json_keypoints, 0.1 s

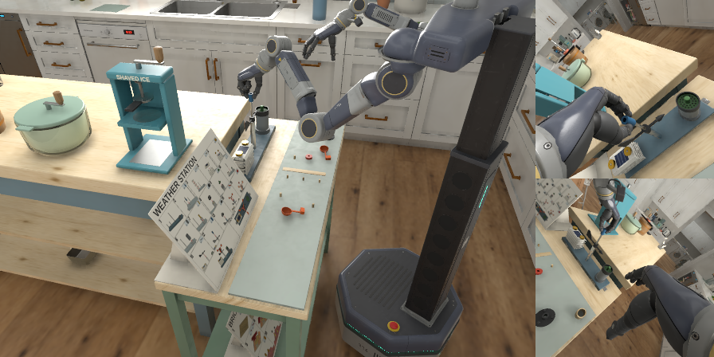R 584 -116 1118, 10 14 -98, 57 80 17, 96, tips 15 -12 123, 21 106 124, 4 106 125, -13 107 122, -28 104 102. L 638 228 1059, 5 -1 -100, -94 -33 -4, 10, tips 13 -34 124, 24 -58 125, 6 -58 125, -10 -42 56, -22 -42 51. Base. Camera -356 1167 1705, 56 -57 -61, -73 -69 -2
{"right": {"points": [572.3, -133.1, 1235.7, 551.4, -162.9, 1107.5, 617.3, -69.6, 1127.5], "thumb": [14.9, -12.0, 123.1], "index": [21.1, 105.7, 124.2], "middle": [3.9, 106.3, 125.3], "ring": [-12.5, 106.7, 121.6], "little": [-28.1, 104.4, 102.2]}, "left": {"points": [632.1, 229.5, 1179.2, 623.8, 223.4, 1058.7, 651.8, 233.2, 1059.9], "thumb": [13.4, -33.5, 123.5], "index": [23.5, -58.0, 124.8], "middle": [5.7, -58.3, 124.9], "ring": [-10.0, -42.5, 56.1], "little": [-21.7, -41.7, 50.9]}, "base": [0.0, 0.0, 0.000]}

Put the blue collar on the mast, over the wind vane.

{"right": {"points": [572.2, -133.1, 1235.7, 551.4, -162.9, 1107.5, 617.3, -69.6, 1127.6]}, "left": {"points": [632.1, 229.6, 1179.2, 628.3, 225.2, 1058.9, 647.2, 231.8, 1059.7], "thumb": [16.4, -42.5, 121.5], "index": [22.6, -53.7, 123.3], "middle": [6.0, -54.6, 123.3], "ring": [-10.1, -42.7, 55.8], "little": [-21.2, -41.3, 51.8]}}
